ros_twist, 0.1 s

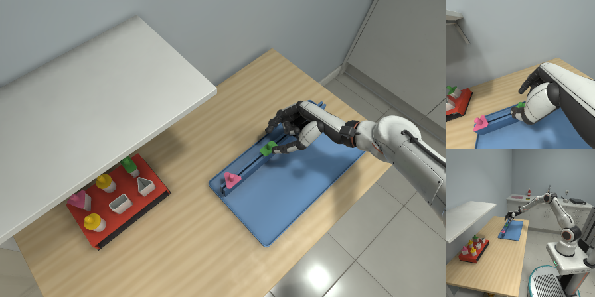R 567 -520 135, 54 52 -67, 69 -72 -1, 26, tips 22 33 177, 22 100 178, 9 61 105, -14 57 94, -31 55 85. Base. Camera 464 -120 839, 26 -37 -89, -84 -55 -2

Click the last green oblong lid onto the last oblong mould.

twist: {linear: {x: 0.000, y: 0.000, z: 0.000}, angular: {x: 0.00, y: 0.00, z: 0.00}}
gripper: {position: 0.026}
thumb: {thumb_x: 0.000, thumb_y: 0.000, thumb_z: 0.000}
index: {index_x: 0.000, index_y: 0.000, index_z: 0.000}
middle: {middle_x: 0.000, middle_y: 0.000, middle_z: 0.000}
ring: {ring_x: 0.000, ring_y: 0.000, ring_z: 0.000}
little: {little_x: 0.000, little_y: 0.000, little_z: 0.000}
cmd_vel: {linear: {x: 0.000, y: 0.000}, angular: {z: 0.00}}
